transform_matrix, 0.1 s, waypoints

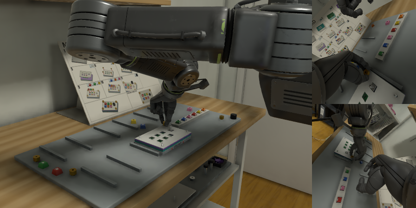R 442 -127 139, 0 0 -100, 34 94 0, 11, tips 15 23 90, 14 56 91, 6 36 62, -8 34 55, -18 33 50. L 430 -3 49, 0 0 -100, -90 43 0, 9, tips 8 -27 104, 23 -45 105, 9 -52 105, -8 -35 55, -18 -34 49. Base. Camera -41 673 361, 58 -76 -30, -79 -61 3
right matrix: -0.939 0.344 -0.003 0.442 0.344 0.939 0.004 -0.127 0.004 0.002 -1.000 0.139; gripper: 0.011; thumb: 0.015 0.023 0.090; index: 0.014 0.056 0.091; middle: 0.006 0.036 0.062; ring: -0.008 0.034 0.055; little: -0.018 0.033 0.050
left matrix: -0.427 -0.904 -0.001 0.430 -0.904 0.427 0.002 -0.003 -0.001 0.001 -1.000 0.049; gripper: 0.009; thumb: 0.008 -0.027 0.104; index: 0.023 -0.045 0.105; middle: 0.009 -0.052 0.105; ring: -0.008 -0.035 0.055; little: -0.018 -0.034 0.049
base: 0.000 0.000 0.000

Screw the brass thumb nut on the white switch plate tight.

right matrix: -0.939 0.345 -0.003 0.442 0.344 0.939 0.004 -0.128 0.005 0.002 -1.000 0.139; index: 0.014 0.057 0.091
left matrix: -0.423 -0.906 -0.001 0.430 -0.906 0.423 0.001 -0.003 -0.001 0.002 -1.000 0.049; gripper: 0.018; thumb: 0.016 -0.023 0.104; index: 0.021 -0.054 0.106; middle: 0.001 -0.052 0.105; ring: -0.008 -0.035 0.054; little: -0.017 -0.033 0.048
base: 0.001 0.001 -0.001
